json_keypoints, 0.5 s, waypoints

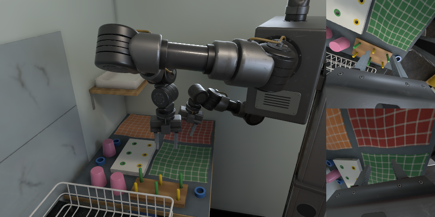R 430 4 927, 27 9 -96, -87 -42 -28, 58. L 383 256 1014, 0 0 -100, -87 -49 0, 58. Base. Camera -3 888 1531, 48 -76 -44, -86 -52 -3
{"right": {"points": [398.5, -5.8, 1042.3, 464.2, 20.6, 937.9, 396.7, -11.9, 916.3]}, "left": {"points": [382.2, 256.2, 1134.2, 348.6, 237.1, 1014.1, 416.5, 275.5, 1014.3]}, "base": [0.0, 0.0, 0.000]}

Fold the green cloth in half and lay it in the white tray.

{"right": {"points": [412.6, -7.7, 1017.1, 462.8, 8.8, 903.0, 392.0, -14.0, 893.2]}, "left": {"points": [364.4, 231.5, 1069.3, 329.0, 220.3, 949.2, 400.3, 243.5, 949.4]}, "base": [0.1, 0.0, 0.000]}
